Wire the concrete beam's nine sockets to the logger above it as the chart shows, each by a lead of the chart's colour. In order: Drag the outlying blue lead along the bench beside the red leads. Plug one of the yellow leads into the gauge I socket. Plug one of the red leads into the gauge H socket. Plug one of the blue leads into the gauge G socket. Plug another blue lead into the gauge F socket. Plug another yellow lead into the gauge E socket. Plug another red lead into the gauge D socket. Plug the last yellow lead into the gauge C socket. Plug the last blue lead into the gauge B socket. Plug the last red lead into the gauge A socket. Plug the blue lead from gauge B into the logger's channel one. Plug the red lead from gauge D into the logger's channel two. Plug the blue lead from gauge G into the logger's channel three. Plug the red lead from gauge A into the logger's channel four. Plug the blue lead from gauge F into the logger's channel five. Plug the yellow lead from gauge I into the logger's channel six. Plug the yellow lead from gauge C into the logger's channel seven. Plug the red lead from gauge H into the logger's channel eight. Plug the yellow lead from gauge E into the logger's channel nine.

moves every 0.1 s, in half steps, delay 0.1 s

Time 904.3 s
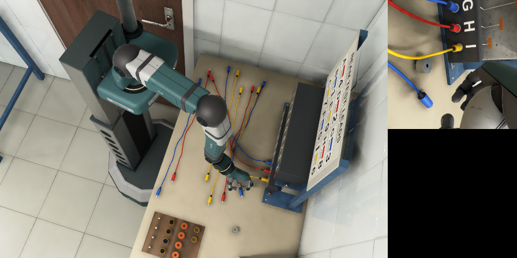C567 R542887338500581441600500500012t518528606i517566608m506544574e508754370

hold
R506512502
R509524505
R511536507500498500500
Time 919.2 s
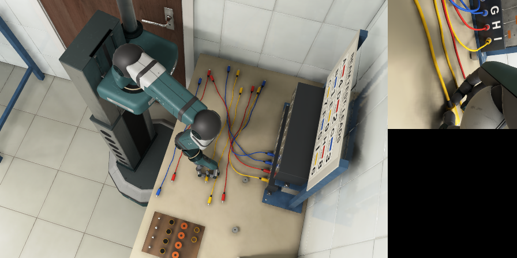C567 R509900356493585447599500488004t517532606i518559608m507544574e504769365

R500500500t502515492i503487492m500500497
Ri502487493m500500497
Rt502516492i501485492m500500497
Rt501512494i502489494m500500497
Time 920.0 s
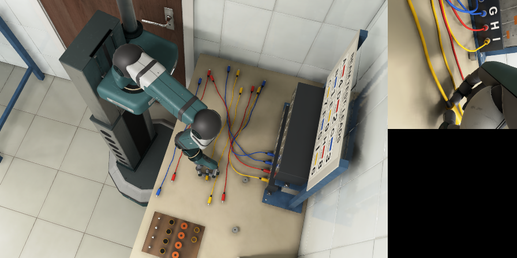C567 R509897356493585447599500488002t517534606i518558608m507544566e504768365

R522448527497482510500
R536456543496470515500
R544468553495462519500m500501498
R548480559496458522500
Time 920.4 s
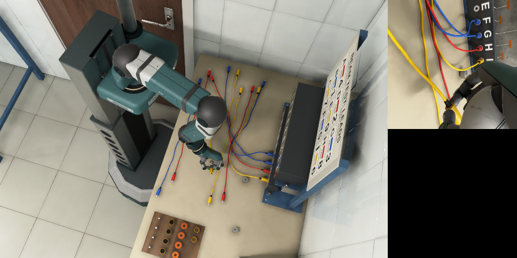C567 R515888363496583444600508505002t518534606i518557608m507544564e508756371

R550488559494456521500t500507496i501492495m500501499
R548492559494456523500
R549494557494456523500t501509495i502491494
R551494555492456523500t501511495i502489494
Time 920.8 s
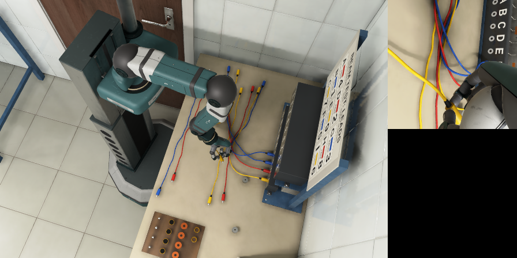C567 R526885376502579439588528539002t518534606i518557608m507545562e517746387

R552494553492454523500t501512494i503488493
R554496552492454523500t501514492i503486491
R557496551492456523500t502515492i503485490
R564494548492456523500
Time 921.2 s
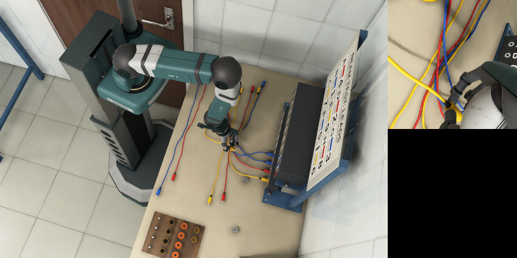C567 R536884385509576436568542560001t517535605i521557608m507545562e519742397

R571496544492456523500
R586504536492456521500
R595510526492460521500
R594518513495468517500
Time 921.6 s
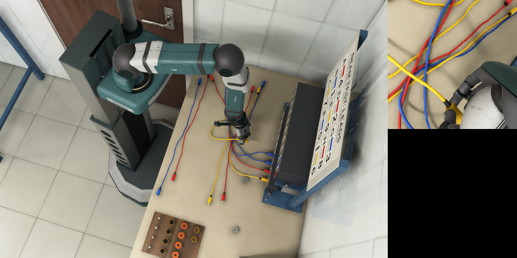C567 R553884393518574435537556574001t518535606i518557608m507545562e521740407

R587524501496478514500
R573526491
R559524489
R542518491
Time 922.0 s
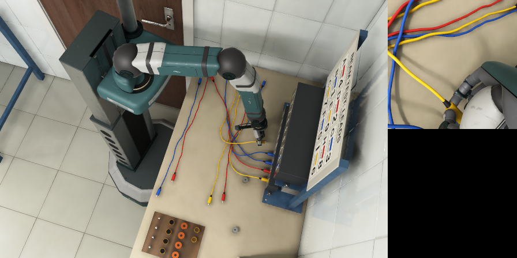C567 R571889392520574436522560577001t518535606i518557608m507545562e524749409

R529512493
R516506496t501513494i503487491
Rt501508496i502490493
Rt500505498i501493496
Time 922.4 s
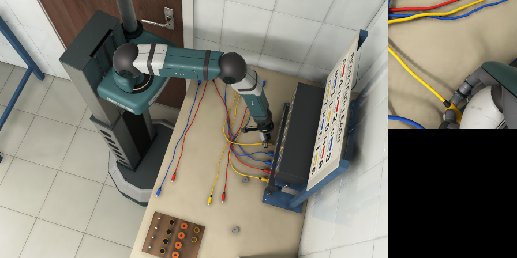C567 R576892391520574436523560577001t518535606i518557608m507545562e525755408

hold
hold
R500500500501502502500
R502502499502504507500
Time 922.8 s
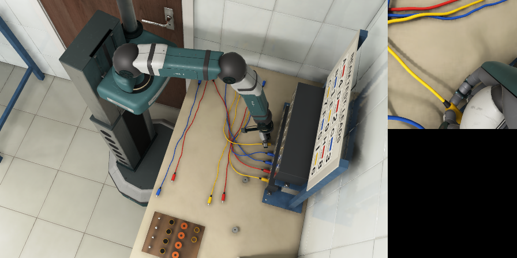C567 R576891391520574436523560577002t518534606i518557608m507545562e525755408

R503502497504506509500
R505502495503508511500
R503502497505508512500
R503502497503508511500
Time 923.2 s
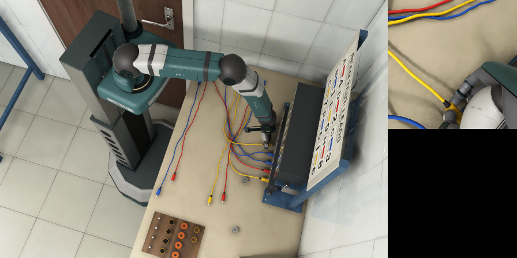C567 R577892390511577437522560577002t517534606i518557608m507545562e525756408

R503500497504506509500
R503500497502504507500
hold
hold
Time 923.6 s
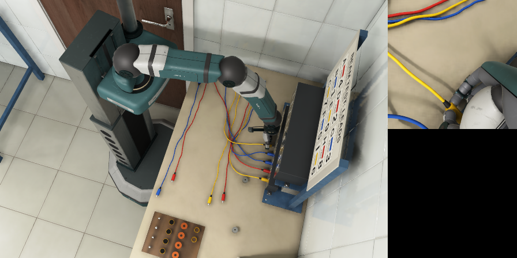C567 R577892390504578438522560577002t517534606i518557608m507545562e525759408

hold
R502500501501502498500
R504500499499502496500
R509500498
R511500497
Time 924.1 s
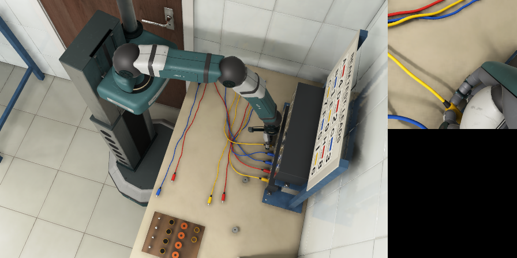C567 R577892390505578438523559577002t517534606i518557608m507545562e525759408

R511500497
R512498495
R512498495i502492494
R514498495t500508496i502490493
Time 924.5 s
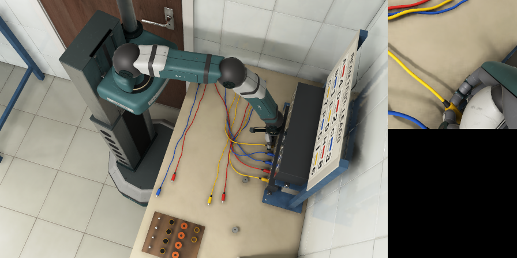C567 R579892389505578438523560577002t518534606i518557608m507545562e525760407

Rt500510496i502489493
R511496497t500511495i503488492
Rt500513494i503486491
Rt500514493i503485490
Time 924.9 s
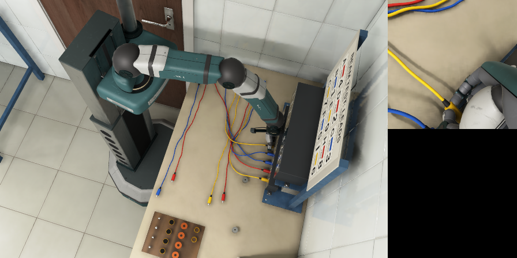C567 R580893389505578438523560577002t519534606i518557607m507545562e525761407

R509496496499500498500
R509496498498494491500
R506496500495490486500
R506494502494488484500
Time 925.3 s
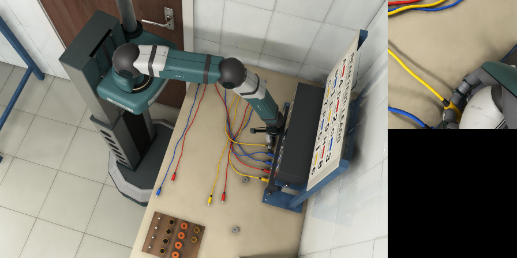C567 R580892389508578437523560577001t519535605i520557607m507545562e525760407

R508494502495490486500
R513494499496494491500
R515492498
R518492496
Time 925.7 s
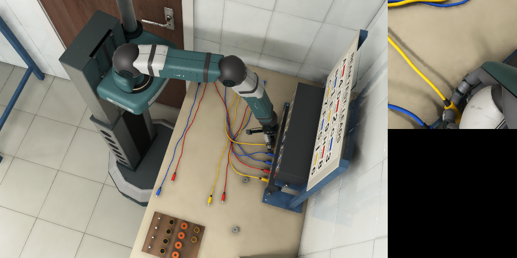C567 R581892389519574436523560577002t519535606i520557607m507545562e525758408

R520492495
R520494495
hold
hold
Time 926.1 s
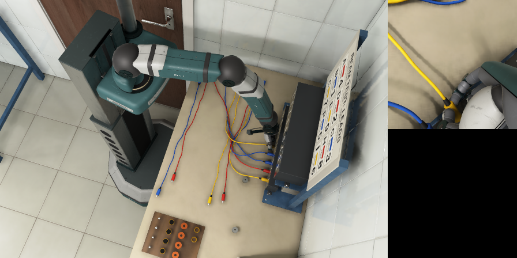C567 R582892389519574436523560577002t519535606i520557607m507545562e525758408

hold
R504498499t499513495
R498500501t499506498i500493496
R498500501500500500500t500499500i500501500
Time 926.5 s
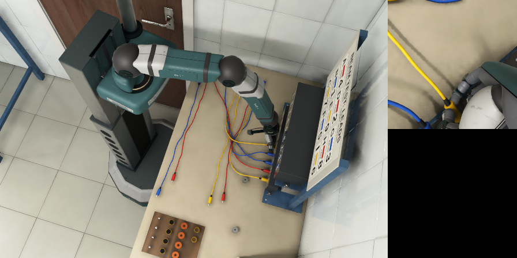C567 R582892389520574436523560576002t519534606i520557607m507545562e525758408

R498498501t501497501i500503500
R490486508500498500500t501495501i500505500
R476472512501500498500t499493501i499508500m500499504
R459454497502512494500t499495501m500499506
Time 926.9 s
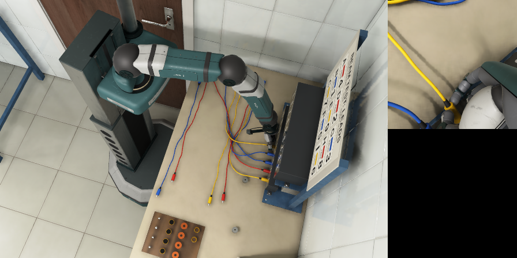C567 R581891389520574436523560577006t519531607i519560608m507545562e525756408

R443444472505526489500t499498499i499504500m500500506
R434448447507538483500t499500499i499501500m500500506
R431460434508546479500i499500500m500500505
R430474429508550477500m499499505
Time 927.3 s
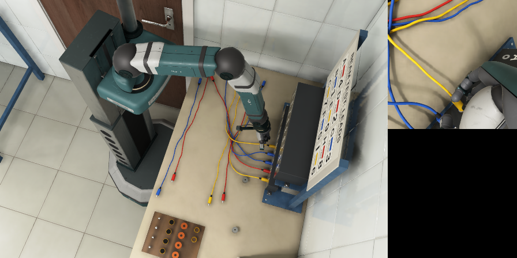C567 R570880385515574435540555573013t518527606i518567608m507544569e521742404

R434486428508552477500
R436494429509552475500
R436500429509550475500
R436504431507550475500
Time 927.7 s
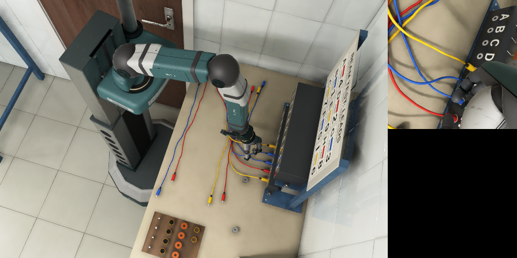C567 R555876371504577436574541554013t518527606i518567608m506543574e516736393

R436506431507550473500
R436508429507550473500
R435510426507548473500
R434514424505548474500
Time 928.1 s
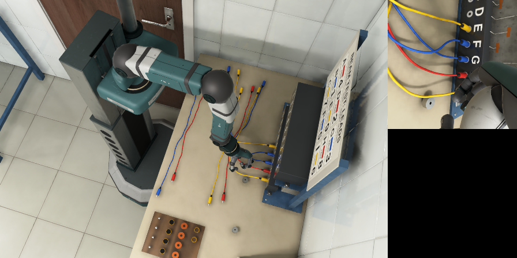C567 R542878357496581442595521524013t518527606i518567608m506543574e511739381

R434518422505546474500
R443526427503538480500
R456530434502530486500
R472530451500518494500
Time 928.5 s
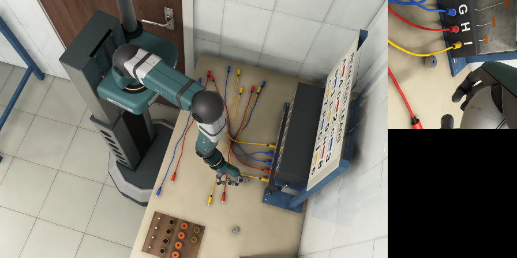C567 R529882341493585447600503492013t518527606i518567608m506543574e504746368

R486524467499508498500
R494514484
hold
hold
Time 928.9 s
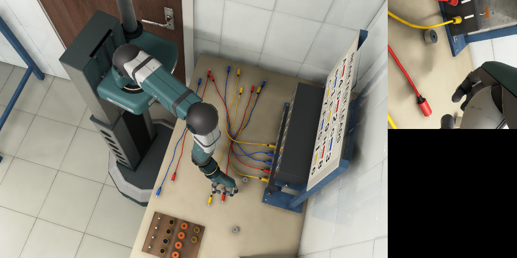C567 R525887334491585448598500483013t518527606i518567608m506543574e501752363

R499500498500500500500
R501502498
R504512501
R506524502500498500500
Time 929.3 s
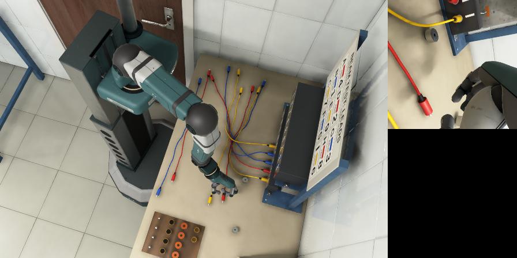C567 R525887334491585448598500483013t518527606i518567608m506543574e501752363

R506534502
R506540502500498500500
R504538501
R504532501t500505500i500495500
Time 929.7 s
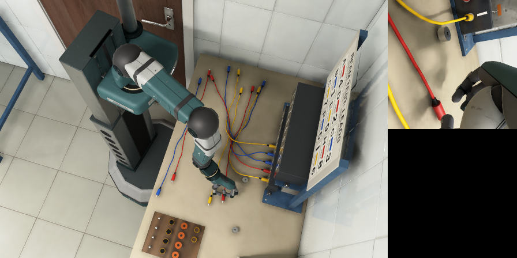C567 R526895334491585448599500484013t518527606i518567608m506543574e502759363

R501524502
R499516502i500495500
R500508500t500502500i501495500
Ri501495500
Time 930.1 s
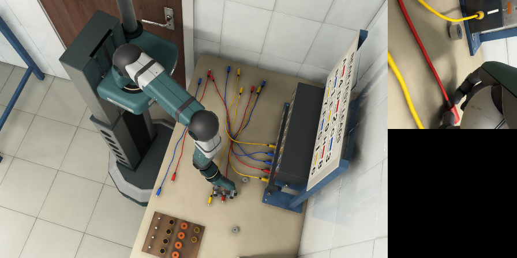C567 R526900334491585448599500484006t518532606i518562608m506543574e502764363

Rt500502500i501495500
Rt500503500i500495500
Rt500502499i500497499
Rt501508495i501492495m500500498
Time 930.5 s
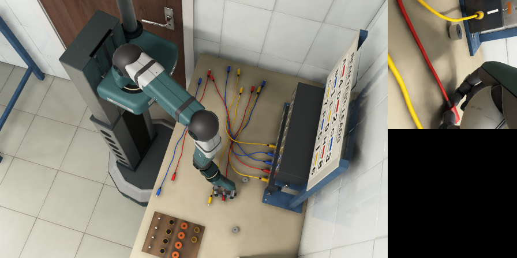C567 R526899334491585448599500484003t517533607i518558608m506543574e502765363

Rt502514492i503487491m501500497
Rt502515491i503486490m501500497
Rt502517491i504484491m500500497
Rm500500497
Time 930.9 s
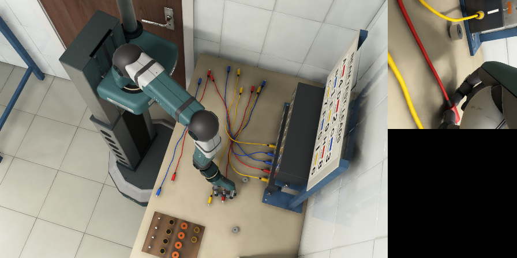C567 R526900334491585448599500484002t518534606i519558607m507543571e502765363

Rt501514493i503486492m500500497
R500494500t501516491i503484490m500500497
R499478502m500500497
R503460511499496502500t501513493i503487492m500500497
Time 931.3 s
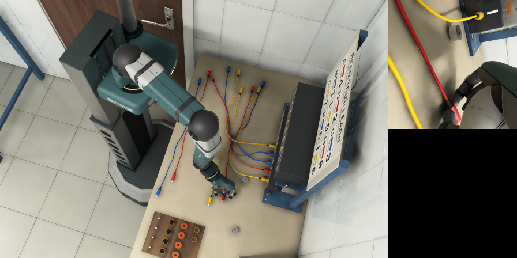C567 R526899334491585448599500484001t518534606i519557608m507543567e502764363

R512444526498488506500t501509496i501491495m500500497
R521438545499480512500t501507497i501492496m500500497
R534442567497468518500t501509496i502491495m500501498
R540454581496460522500t501511495i502489494
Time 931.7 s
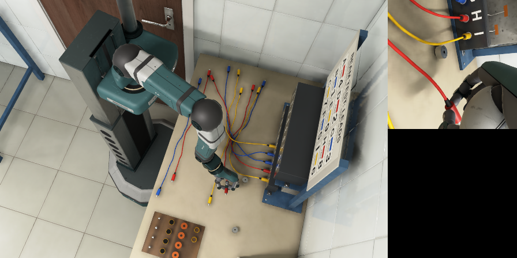C567 R530887341492584446600506495001t518534606i519557608m507543563e504753366

R543466586496456524500t501512493i502488492m500502499
R541476586497456526500t501514492i502486491
R541484586495454526500t502515491i502485490
R540492583496454524500t502515492i499485490
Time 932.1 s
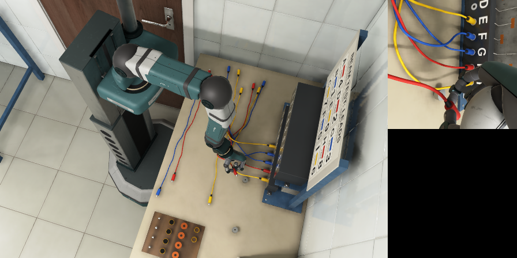C567 R538880359496581441593524526001t517535605i522557608m507545562e511741379

R540498583494454523500t504515492
R538500583494454523500
R535504584494454523500t503513494i503486491
R537508585494454521500t503515492i503484489
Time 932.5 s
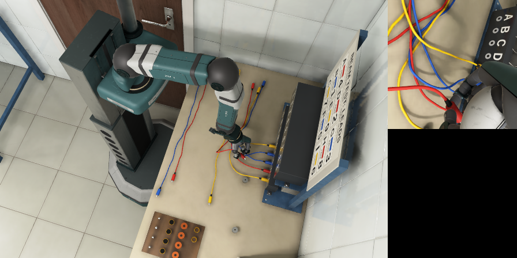C567 R546879376504578437573541554001t517535605i519557608m507545562e516738393

R541510586494454521500
R545514585495452519500
R556520586493454519500
R567526574495458517500
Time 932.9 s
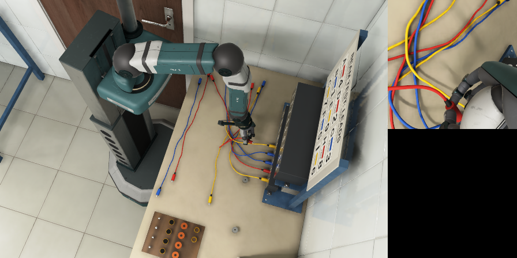C567 R556882393514576436543553573001t517535605i520557608m507545562e521739406

R577530552496468514500
R577532529498480508500
R568530508
R553524496500498500500
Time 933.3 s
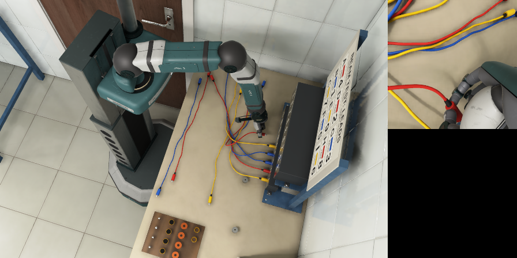C567 R572889402521575438523558578001t517535605i520557608m507545562e524748415

R539516492
R524510494500502500500
Rt503513494i502485490
R502500501501500498500t503512495i502487491
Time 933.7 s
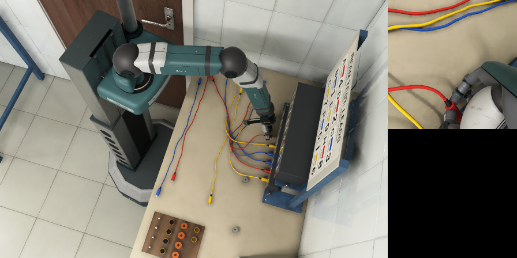C567 R579892400520576438523558578001t517535605i520557608m507545562e525756414

Rt502508497i501490494
Rt502506498i502492495
hold
hold
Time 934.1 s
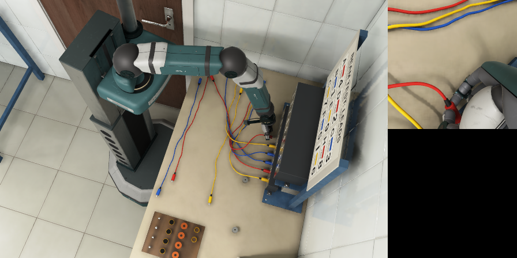C567 R579892401521575438523558578002t519534606i519557608m507545562e526756414

R505500497500498506500
R510498494501498513500
R512498493501498511500
R510500494
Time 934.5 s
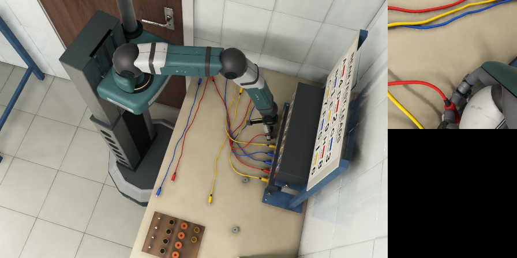C567 R581892400517576438519559578002t519534606i519557608m507545562e526757414

R509500496
R509500496500500500500
R509500496
R511500497
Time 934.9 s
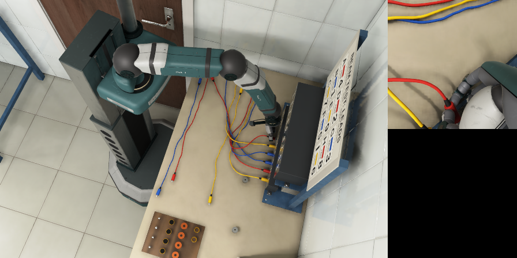C567 R582892399516577438518560578002t519534606i519557608m507545562e526759414

R512498495t500508496i501491495
R514498493t499510495i501489494
R514498493t499512494i501488493
Rt499513493i502486491
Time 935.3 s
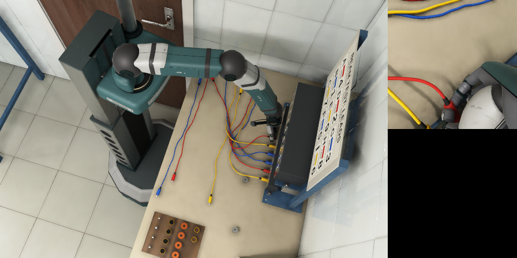C567 R584892399516577438518560578002t520534606i519557608m507545562e526760414

Rt500515493i502485490
Rt500516492i499485490
hold
hold
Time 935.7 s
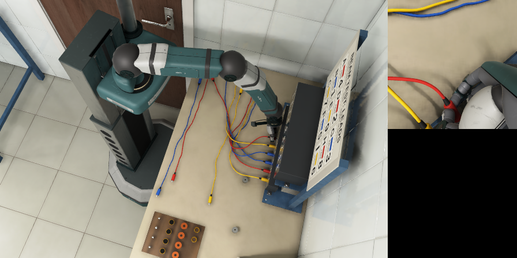C567 R584892399516577438518560578002t520534606i519557608m507545562e526760413

R511496497499498496500
R516496496498496493500
R518496495498496493500
R520494495
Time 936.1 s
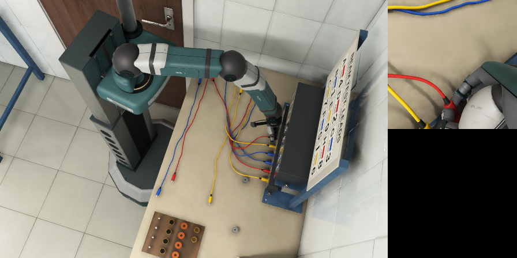C567 R584892399519576438517560578002t521535606i519557608m507545562e526760413

R518494495
hold
hold
hold
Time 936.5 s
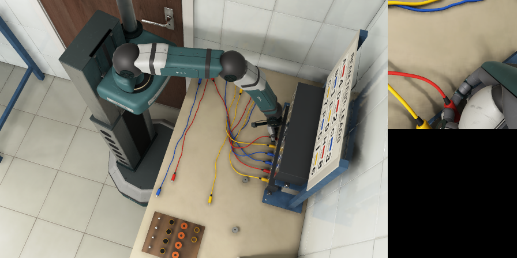C567 R585892398520575438517560578002t521535606i519557608m507545562e526760413

R505498497t499509496i502490494
R500500500t500502499i501498499
R498500501t500498500i500501500
R496498501t500496500i499504500
R489488509t499492500i498509500m500499502
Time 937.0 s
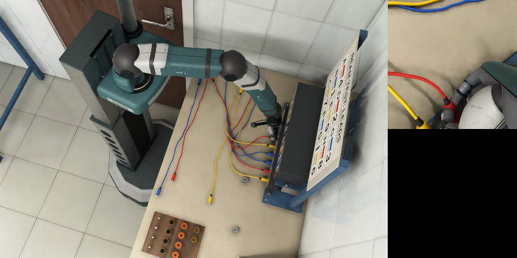C567 R585892398521575438518560578003t520533606i519558608m507545562e526759414

R479472515500500500500t498493499i498510499m500498506
R461456500501508496500t498497500i499506499m500498507
R441448474502518492500i500501500m500499507
R430446444504532486500t499501501m500500506
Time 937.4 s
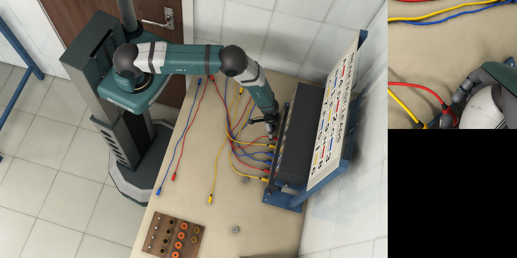C567 R580886400520575438520559578014t519526605i517568607m507543567e525751414

R423450425507544483500
R421464416508550479500m500500503
R421478416508552479500
R423490417508552477500
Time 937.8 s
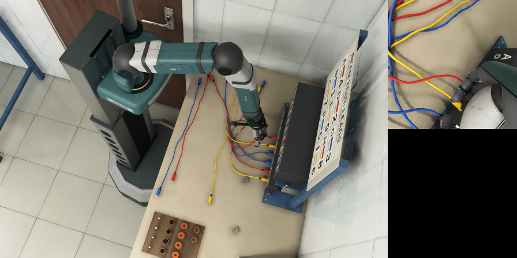C567 R564876386511576436549551570013t518527606i517567608m507543573e519736405

R423496419506550477500
R424502421506550477500
R423506423506550477500
R421508425505550474500
